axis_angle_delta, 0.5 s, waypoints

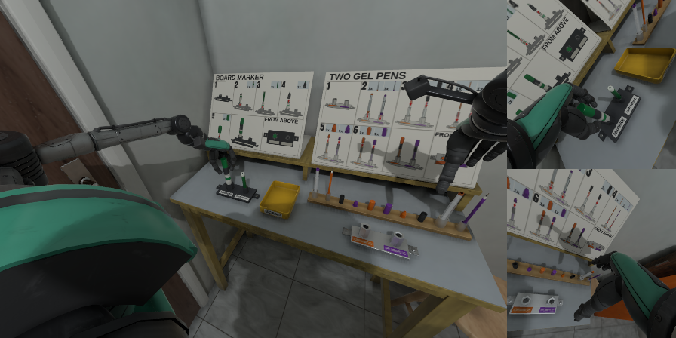R 595 33 227, 0 0 -100, 100 0 0, 96, tips 15 -12 123, 21 106 124, 4 106 125, -13 107 122, -28 104 102. L 418 564 103, 0 0 -100, -99 15 0, 27, tips 14 -26 124, 24 -68 125, 6 -68 126, -10 -40 66, -22 -39 60. Base. Camera 128 65 492, 52 62 -58, 71 -70 -11

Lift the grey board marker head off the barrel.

right position: 0.0 0.0 0.0
left position: 0.2 0.0 0.0; rotation: 0.00 0.00 -1.00 59.5; gripper: 2.6; thumb: 0.0 0.0 0.0; index: 0.0 0.0 0.0; middle: 0.0 -0.1 0.0; ring: 0.0 0.1 0.0; little: 0.1 0.0 0.0
base: 0.0 0.0 0.0
